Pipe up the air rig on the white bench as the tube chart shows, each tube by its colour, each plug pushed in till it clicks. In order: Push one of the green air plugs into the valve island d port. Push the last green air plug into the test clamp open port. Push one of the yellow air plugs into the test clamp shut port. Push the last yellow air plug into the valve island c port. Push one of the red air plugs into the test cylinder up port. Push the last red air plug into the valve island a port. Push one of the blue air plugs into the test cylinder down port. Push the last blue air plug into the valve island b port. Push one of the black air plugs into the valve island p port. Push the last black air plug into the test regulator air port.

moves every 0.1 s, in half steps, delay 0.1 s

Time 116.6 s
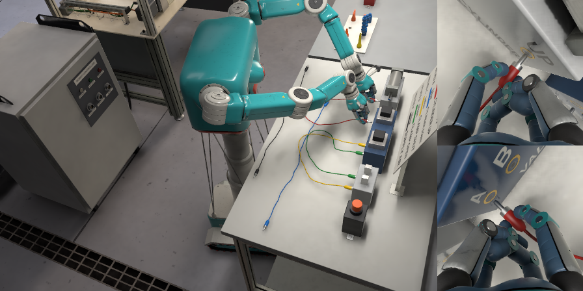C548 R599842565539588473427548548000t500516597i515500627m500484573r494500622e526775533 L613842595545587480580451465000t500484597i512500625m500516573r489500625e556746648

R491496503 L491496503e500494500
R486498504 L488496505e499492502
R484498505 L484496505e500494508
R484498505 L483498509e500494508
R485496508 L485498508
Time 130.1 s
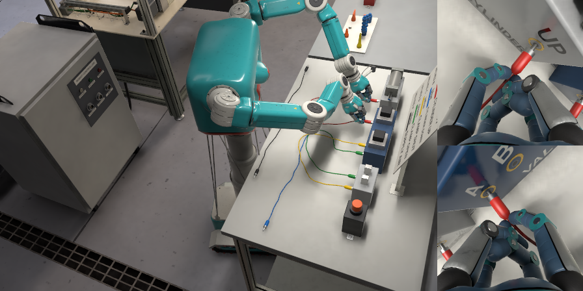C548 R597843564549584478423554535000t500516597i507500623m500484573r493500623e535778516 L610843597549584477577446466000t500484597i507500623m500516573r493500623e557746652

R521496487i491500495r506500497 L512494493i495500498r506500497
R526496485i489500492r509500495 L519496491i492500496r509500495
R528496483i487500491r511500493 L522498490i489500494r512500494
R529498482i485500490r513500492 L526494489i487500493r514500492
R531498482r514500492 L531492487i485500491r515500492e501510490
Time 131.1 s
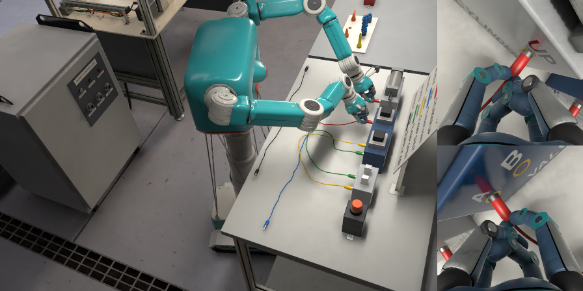C548 R599843564549585479423553535000t500516597i508500622m500484573r495500621e535778518 L613843595548585478577447465000t500484597i507500622m500516573r493500622e557748649

R505498491i494500498r502500499 L521494492i488500496r510500496
R502498494i490500497r504500499 L509498497r513500494
R499500498i489500496r506500498 L502498501i486500493r514500493
R499500498i488500495r508500496 L498500501i483500490r515500492
Ri485500492r506500497 L495500503
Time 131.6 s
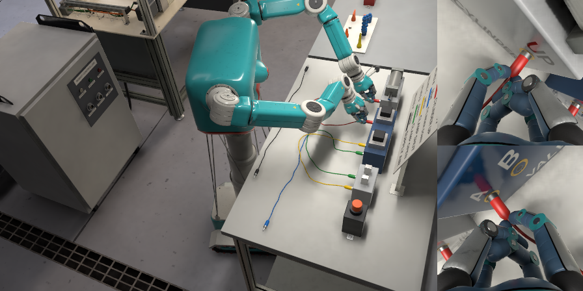C548 R599843564549584478424554535000t500516597i507500623m500484572r493500623e535778517 L613843595549584477577446466000t500484597i508500624m500516573r492500624e557747651

Ri484500490r504500498
Rr505500497
Ri486500491r508500496 Li495500496r508500495
Ri487500491r505500497 Lr511500493
Ri488500492r504500498 Li508500500r496500499
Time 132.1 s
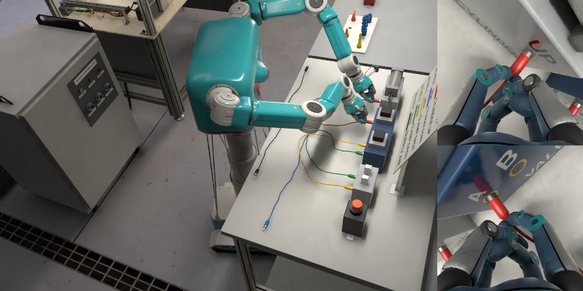C548 R598843564549584478424554535000t500516597i506500623m500484573r492500623e535778517 L613843596550584477577446466000t500484597i507500623m500516572r492500623e557748651

Rr506500497 Li508500500r492500500
Rr505500498 Li508500500r492500500
Ri489500492 Li508500500r492500500
Rr504500498 Li510500501r490500501
Lr491500501
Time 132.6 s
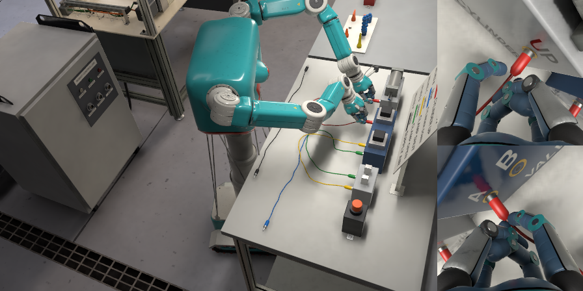C548 R598843564549584478424554535000t500516597i506500623m500484572r492500622e535778517 L613843596549584477577446466000t500484597i516500623m500516573r485500622e557748651

Ri488500491r505500498
Ri487500491r507500497 Li502500500r497500500
Ri485500490r507500498
Ri485500489r511500496 L498496499
Lt500493488
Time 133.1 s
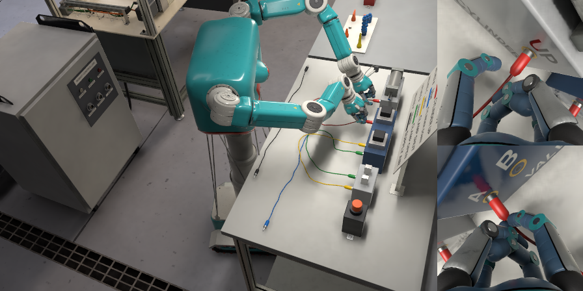C548 R599843564549584478424554535000t500516597i505500622m500484573r493500622e535778517 L613843596549584477577446466000t500484597i523500623m500516572r477500623e557748651

Rr512500495
R501496498i484500490r513500494
Ri499500497r500500498
Ri508500500r492500500
Ri508500500
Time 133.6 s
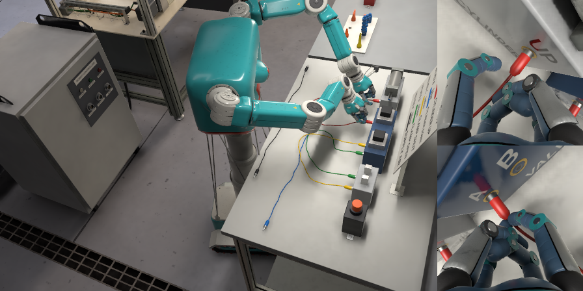C548 R599843564549584478424554535000t500516597i507500622m500484572r494500622e535778517 L613843596549584477577446466000t500484596i523500623m500516572r477500623e557748651

Ri508500500r492500500
Ri509500500r491500500
Ri510500501r490500500
Rr491500501
hold
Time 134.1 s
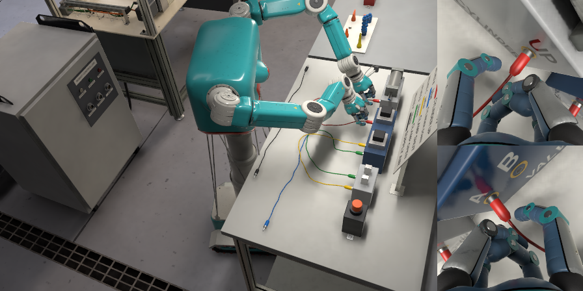C548 R599843563549584478424554535000t500516597i519500622m500484572r481500622e535778517 L613843596549584477577446466000t500484597i523500623m500516572r477500623e557748651

Ri503500501
hold
hold
R498492501 L498492499
R498480501e494498500 L498480499e499492510
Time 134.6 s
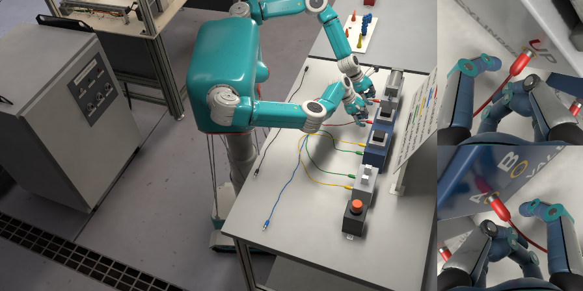C548 R599843563549584478424554535000t500516597i523500623m500484572r477500623e535778517 L613843596549584477577446466000t500484596i523500623m500516572r477500623e557747651

R498468499e489494501 L498466501e499488516
R498464499e489490501 L498464501e498488520
R498474501e491498501 L498476501e499500518
Re493508502 Le499512516
R498498499
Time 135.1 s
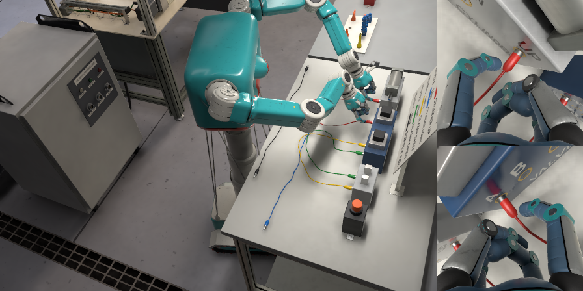C548 R599836564549584478424554535000t500516597i523500623m500484572r477500623e533777517 L613836596549584477577446466000t500484597i523500623m500516572r477500623e557746656

R498498499
hold
hold
R485496493498504499500 L491496501500498500500
R471494485498508499500 L482494505500494500500
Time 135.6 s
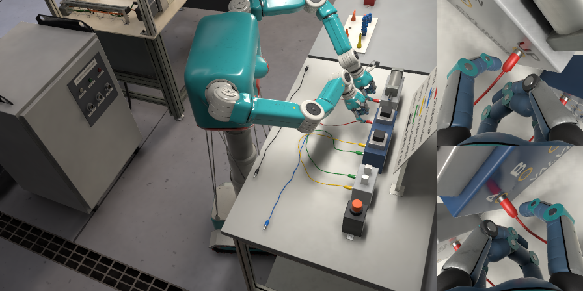C548 R599836563549584477424554535000t500516597i523500623m500484572r477500623e533778516 L613836596549584478577446466000t500484596i523500623m500516572r477500623e557746657

R450494472501514498500 L470492508501488498500
R433492459501522498500 L462492509501482498500
R423492445500528500500 L460492507500478500500
R421490436500532500500 L463490503500474500500
R424490427500534500500 L463490503500472500500
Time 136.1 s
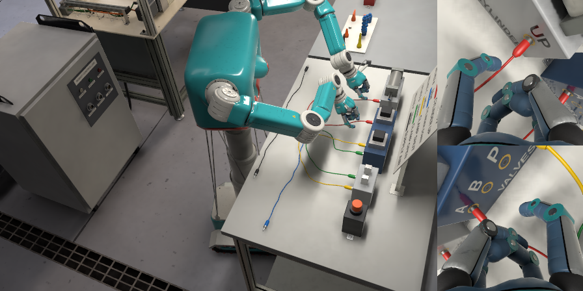C548 R583835553545583468432555549000t500516597i523500623m500484572r477500623e530782502 L605835598552584485581446478000t500484597i523500623m500516572r477500623e556746660

R428490420500534500500 L463490503501472498500
R431490418499536502500e478508435 L464490502500472500500
R430492420499536502500e487484433 L466492502500472500500
R426494421500534500500e493468435 L466492502500470500500
R423494424500534500500e493460435 L466492502500470500500
